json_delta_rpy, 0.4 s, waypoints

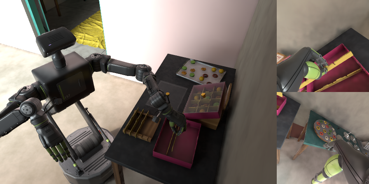R 424 -251 238, 0 0 -100, 100 0 0, 96, tips 15 -12 123, 21 106 124, 4 106 125, -13 107 122, -28 104 102. L 690 247 135, 6 3 -100, -90 -44 -7, 0, tips 15 -40 124, 24 -54 126, 6 -54 125, -10 -42 56, -22 -42 51. Base. Camera 1036 -340 1053, -53 49 -69, 69 73 -2

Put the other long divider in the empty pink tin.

{"right": {"position": {"x": 0.1, "y": -0.2, "z": -0.4}}, "left": {"position": {"x": 36.9, "y": 13.7, "z": -23.7}, "rotation": {"roll": 0.6, "pitch": -0.3, "yaw": -1.0}, "thumb": {"thumb_x": 1.2, "thumb_y": -9.8, "thumb_z": -3.0}, "index": {"index_x": -1.4, "index_y": 5.8, "index_z": -2.1}, "middle": {"middle_x": -0.5, "middle_y": 5.9, "middle_z": -2.9}, "ring": {"ring_x": -0.1, "ring_y": -0.1, "ring_z": -0.1}, "little": {"little_x": 0.6, "little_y": 0.8, "little_z": 0.5}}}
